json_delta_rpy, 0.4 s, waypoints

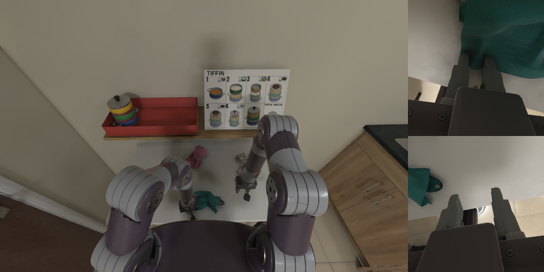R 348 -204 149, 0 0 -100, -1 -100 0, 40. L 285 81 14, -1 0 -100, 20 -98 -1, 20. Base. Head 0 48. Camera 21 -1 949, 67 0 -74, 0 -100 0

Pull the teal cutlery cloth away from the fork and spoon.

{"right": {"position": {"x": -0.1, "y": 0.1, "z": 0.0}}, "left": {"position": {"x": -0.1, "y": 0.6, "z": -1.8}, "grip": 0.13}, "base": {"forward": -0.1, "left": 0.0, "turn_left": 0.0}}
